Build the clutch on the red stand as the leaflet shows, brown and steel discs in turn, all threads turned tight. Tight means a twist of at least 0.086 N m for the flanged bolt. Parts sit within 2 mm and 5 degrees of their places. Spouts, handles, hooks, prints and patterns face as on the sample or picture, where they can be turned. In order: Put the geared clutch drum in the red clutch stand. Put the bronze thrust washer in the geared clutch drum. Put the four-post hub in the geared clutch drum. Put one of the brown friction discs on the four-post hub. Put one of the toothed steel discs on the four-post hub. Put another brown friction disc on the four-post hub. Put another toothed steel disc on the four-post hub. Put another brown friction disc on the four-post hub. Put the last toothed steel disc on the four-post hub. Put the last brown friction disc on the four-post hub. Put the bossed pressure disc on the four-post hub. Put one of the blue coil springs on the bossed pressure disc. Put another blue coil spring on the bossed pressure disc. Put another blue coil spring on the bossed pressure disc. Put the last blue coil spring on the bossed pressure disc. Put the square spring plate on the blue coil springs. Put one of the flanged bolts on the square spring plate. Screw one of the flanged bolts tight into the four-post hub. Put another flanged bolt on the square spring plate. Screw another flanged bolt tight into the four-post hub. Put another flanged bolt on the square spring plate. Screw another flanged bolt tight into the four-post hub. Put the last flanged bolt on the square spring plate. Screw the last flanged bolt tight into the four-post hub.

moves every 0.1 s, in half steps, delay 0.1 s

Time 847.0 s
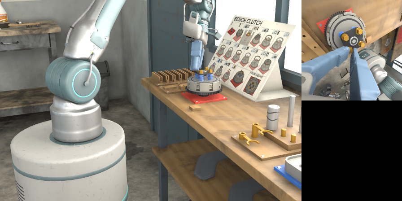C519 R538589600481590461461457419008e486493566

R496514495501512502500
hold
hold
R497510495503500501510
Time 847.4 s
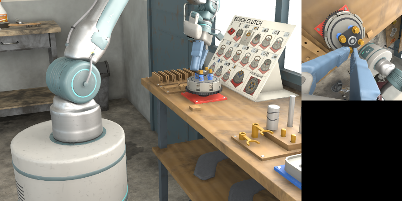C519 R538589600478590463454457423007e487494567

R497508495503500501506
R499502498
R500506500
R501514502
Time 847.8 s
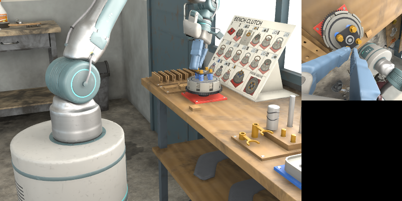C519 R538587599478590464453457422008e486493566

R501508502
R500500500
R500494500
R499488498501494502500
